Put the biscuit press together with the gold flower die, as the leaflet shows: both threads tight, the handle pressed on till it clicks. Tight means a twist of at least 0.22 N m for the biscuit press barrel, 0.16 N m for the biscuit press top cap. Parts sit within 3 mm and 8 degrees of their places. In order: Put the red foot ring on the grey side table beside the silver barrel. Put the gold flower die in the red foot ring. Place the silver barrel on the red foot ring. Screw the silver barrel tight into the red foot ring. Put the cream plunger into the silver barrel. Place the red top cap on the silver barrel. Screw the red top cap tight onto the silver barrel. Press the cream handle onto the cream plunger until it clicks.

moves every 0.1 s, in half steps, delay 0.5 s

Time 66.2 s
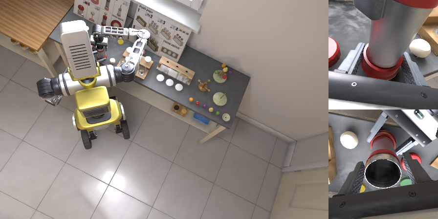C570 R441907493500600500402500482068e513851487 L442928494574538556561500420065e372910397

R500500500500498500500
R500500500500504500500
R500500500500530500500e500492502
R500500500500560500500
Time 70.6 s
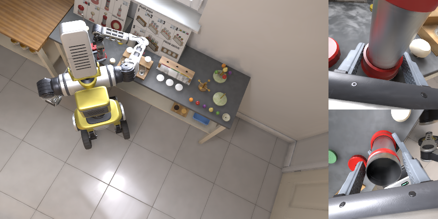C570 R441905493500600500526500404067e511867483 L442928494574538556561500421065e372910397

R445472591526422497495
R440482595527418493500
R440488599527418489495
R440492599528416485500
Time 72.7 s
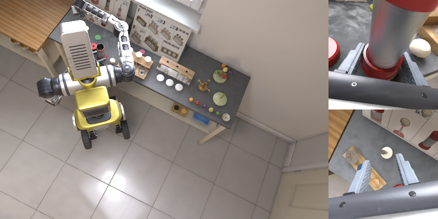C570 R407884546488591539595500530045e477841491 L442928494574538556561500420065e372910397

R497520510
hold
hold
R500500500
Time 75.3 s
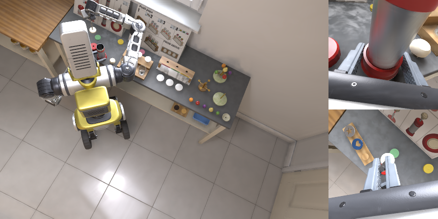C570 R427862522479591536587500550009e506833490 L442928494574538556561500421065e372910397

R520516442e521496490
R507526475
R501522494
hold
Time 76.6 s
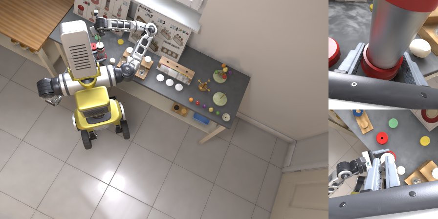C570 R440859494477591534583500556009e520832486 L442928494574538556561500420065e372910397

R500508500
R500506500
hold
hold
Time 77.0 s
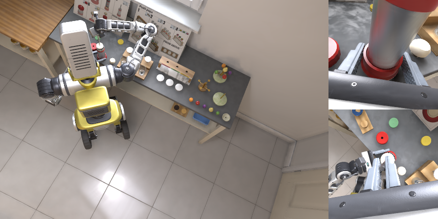C570 R439862494477591534583500556009e520832486 L442928494574538556561500420065e372910397

hold
R500512500
R500530500
R500556500
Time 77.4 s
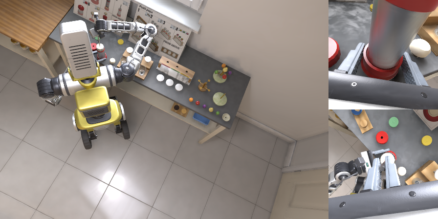C570 R439863494477591534583500556009e521833486 L442928494574538556561500420065e372910397

R500574500
R500584500
R500584498
R500574498
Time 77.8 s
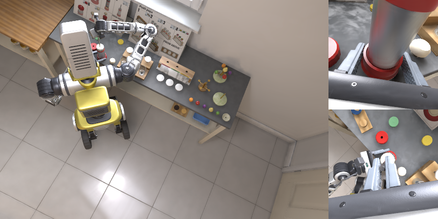C570 R439865494477591534583500556009e521834486 L442928494574538556561500420065e372910397

R500560498
R500540500
R500524500
R500510500
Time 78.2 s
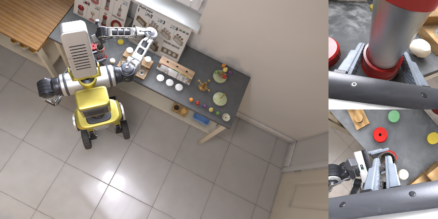C570 R439881494477591534583500556009e522842485 L442928494574538556561500421065e372910397

hold
hold
R500502500500500500527 L502500500500500500521
hold
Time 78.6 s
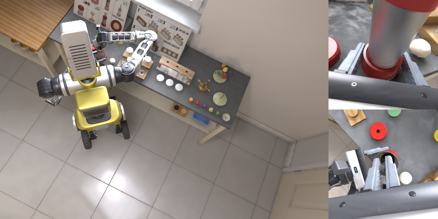C570 R439893494477591534583500556009e523849484 L442928494574538556561500421065e372910397

hold
hold
R502492498 L494498497
R505480492 L487494491
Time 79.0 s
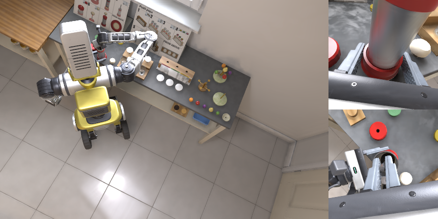C570 R439894494477591534583500556027e523849484 L442928494574538556561500421065e372910397

R509460487500500500504 L476488482
R514436481500498498500e510462501 L461480470
R505438509501488494517 L453470465
R482470559501472486500 L457458468
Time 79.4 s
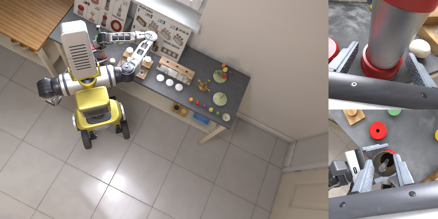C570 R439894494477591534583500556036e523849484 L443928494574538556561500421086e373910397

R468502583502452478508 L476462482500500498500
R467514573505434472500 L500474500502500496500
R471514553505422468505 L511488507
R472514541505416468500
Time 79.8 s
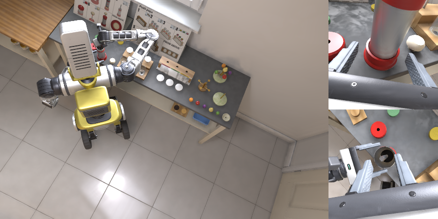C570 R441882492477591534581499559057e525843484 L435924488573538557561500421086e366909391

R475514534503416470505 L502500502
R477514530501416474500
R477516526500416476503
R478522524500414478500
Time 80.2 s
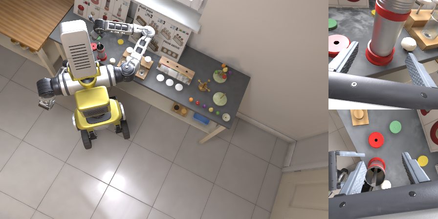C570 R435883506481594528553486584070e519842487 L433918486574536557561500421086e363909389

R480530518498414478503
R481540514496414480500
R483556504496412483500
R486574495493412485500
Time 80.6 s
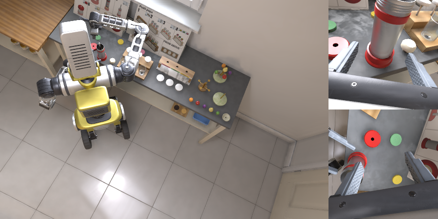C570 R430886513487597519491480598078e509840490 L433918487574536557561500421086e364909390

R491588487493416487500
R492596479493422489500
R494584479493436491505
R495558485494456495500
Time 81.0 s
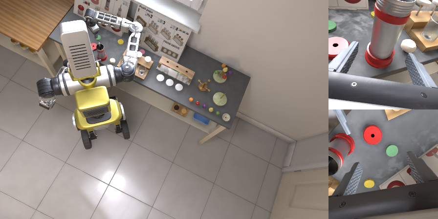C570 R425895516493599509426489567081e498842492 L433918487574536557561500421086e364909390

R499532492498476498500
R500514496500492500497
hold
hold
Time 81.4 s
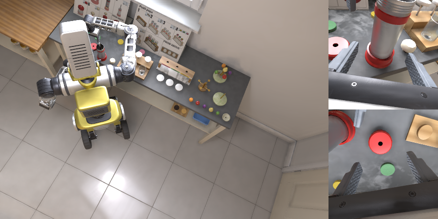C570 R423914513499600501401499517083e492850491 L433918487574536557561500421086e364909390

R502498500500500500500
hold
hold
hold
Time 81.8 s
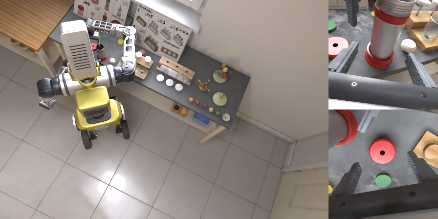C570 R423919512500600500400500506083e491852491 L433918487574536557561500421086e364909390

R500508500
R500520500
R500536500
R500548500500500500495
R502548498
R502540498500500500492
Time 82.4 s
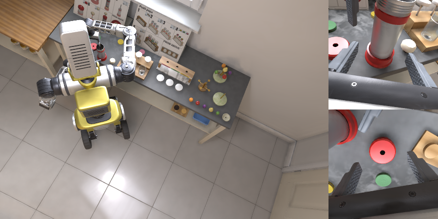C570 R423919512500600500400500506083e491852491 L433918487574536557561500421086e364909390

R500528500
R498518500
R500510500
hold
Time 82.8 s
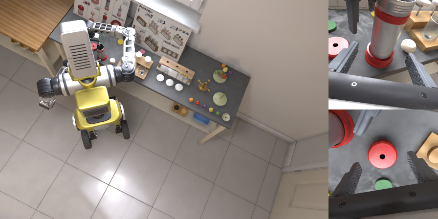C570 R423925512500600500400500507079e490855490 L433918487574536557561500421086e364909390

hold
R500500500500500500474
hold
hold
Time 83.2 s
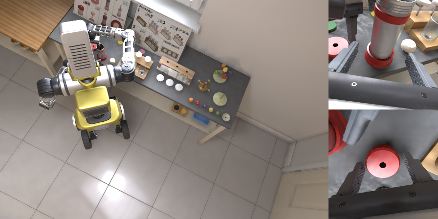C570 R423932512500600500400500507071e489858489 L433918487574536557561500421086e364909390

hold
hold
hold
R500484500
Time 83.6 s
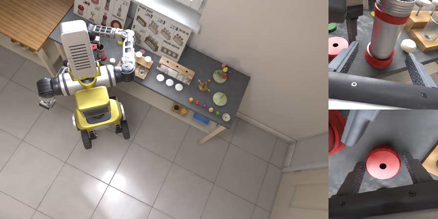C570 R424932512500600500400500507059e489858489 L433918487574536557561500421086e364909390

R500466502
R499440506
R497420510
R494402518500498500500
R494394523
R493392527
